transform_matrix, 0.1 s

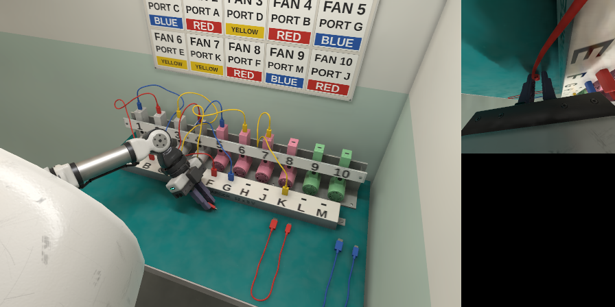R 683 33 21, -2 -63 -77, 100 -5 1, 15. Base. Camera 186 -261 691, 69 31 -65, 40 -92 -1
matrix: 0.044 0.999 -0.021 0.683 0.771 -0.047 -0.635 0.033 -0.635 0.012 -0.772 0.021; gripper: 0.015
base: 0.000 0.000 0.000

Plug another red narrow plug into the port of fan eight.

matrix: 0.044 0.999 -0.020 0.683 0.772 -0.047 -0.634 0.033 -0.634 0.012 -0.773 0.021; gripper: 0.022
